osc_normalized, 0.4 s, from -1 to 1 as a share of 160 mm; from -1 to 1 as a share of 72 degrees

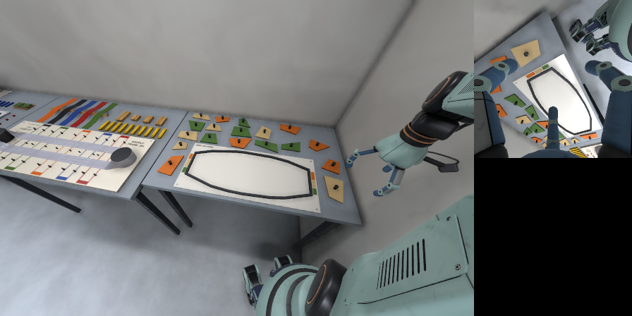R 211 -265 278, 0 0 -100, -10 99 0, 106, tips 0 -64 147, 52 30 147, -52 30 147. Base. Head -13 51. Camera 48 192 681, 61 -15 -78, -23 -97 0

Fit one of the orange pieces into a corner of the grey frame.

[0.496, 0.043, -0.180, -0.003, 0.001, 0.110, -0.06, 0.000, 0.068, 0.000, -0.079, -0.045, 0.000, 0.079, -0.045, 0.000, 0.000, 0.000, 0.000, 0.000, 0.000]
